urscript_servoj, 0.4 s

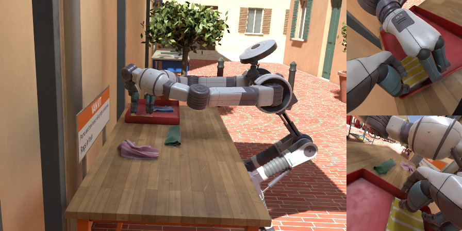R joints 120 21 -75 75 117 -58 -45, 828 154 925, 0 31 -95, 0 95 31, 29, tips 21 33 153, 30 83 155, 6 82 155. L joints 125 24 -71 53 97 -93 -60, 931 155 924, 0 25 -97, 0 97 25, 27, tips 21 -34 153, 30 -82 155, 6 -82 155. Torso joints 266. Base. Camera 692 2260 1459, 0 -97 -26, -100 -1 4
servoj([2.0912, 0.3650, -1.3076, 1.3149, 2.0357, -1.0055, -0.7906]) # right
rq_move(194) # right
set_thumb([0.021, 0.033, 0.153]) # right
set_index([0.030, 0.083, 0.155]) # right
set_middle([0.006, 0.082, 0.155]) # right
servoj([2.1852, 0.4181, -1.2380, 0.9195, 1.6968, -1.6217, -1.0496]) # left
rq_move(196) # left
set_thumb([0.021, -0.034, 0.153]) # left
set_index([0.030, -0.082, 0.155]) # left
set_middle([0.006, -0.082, 0.155]) # left
set_torso([0.266])
set_base([0.000, 0.000, 0.0000])

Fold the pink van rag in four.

servoj([2.0949, 0.3641, -1.3044, 1.3143, 2.0352, -1.0089, -0.7858]) # right
rq_move(188) # right
set_thumb([0.021, 0.032, 0.153]) # right
set_index([0.030, 0.084, 0.155]) # right
set_middle([0.006, 0.084, 0.155]) # right
servoj([2.1880, 0.4185, -1.2320, 0.9172, 1.7009, -1.6267, -1.0500]) # left
rq_move(189) # left
set_thumb([0.021, -0.033, 0.153]) # left
set_index([0.030, -0.084, 0.155]) # left
set_middle([0.006, -0.084, 0.155]) # left
set_base([0.000, 0.000, 0.0001])
